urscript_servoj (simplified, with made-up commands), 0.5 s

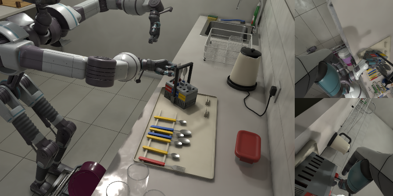R joints 124 4 -111 102 -8 -90 23, 792 210 1032, 89 -45 6, 44 89 9, 6, tips 22 40 154, 23 77 155, 9 55 81. L joints 91 93 -52 105 143 -77 109, 588 413 1139, 16 -99 0, -1 0 100, 29, tips 22 -34 153, 30 -82 155, 6 -83 154. Torso joints 379. Base. Camera 1009 -1040 1699, -23 80 -56, 94 32 7
right: servoj([2.1615, 0.0637, -1.9372, 1.7760, -0.1364, -1.5662, 0.4035])
right: rq_move(242)
right: set_thumb([0.022, 0.040, 0.154])
right: set_index([0.023, 0.077, 0.155])
right: set_middle([0.009, 0.055, 0.081])
left: servoj([1.5832, 1.6252, -0.9043, 1.8370, 2.4978, -1.3394, 1.9019])
left: rq_move(194)
left: set_thumb([0.022, -0.034, 0.153])
left: set_index([0.030, -0.082, 0.155])
left: set_middle([0.006, -0.083, 0.154])
set_torso([0.379])
set_base([0.000, 0.000, 0.0000])

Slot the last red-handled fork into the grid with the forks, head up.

right: servoj([2.1626, 0.0952, -1.8703, 1.8468, -0.0360, -1.5535, 0.3969])
right: rq_move(241)
right: set_thumb([0.022, 0.039, 0.154])
right: set_middle([0.009, 0.055, 0.090])
left: servoj([1.5839, 1.6257, -0.9033, 1.8390, 2.4972, -1.3389, 1.9039])
left: rq_move(193)
left: set_middle([0.006, -0.082, 0.154])
set_base([0.000, 0.000, 0.0002])
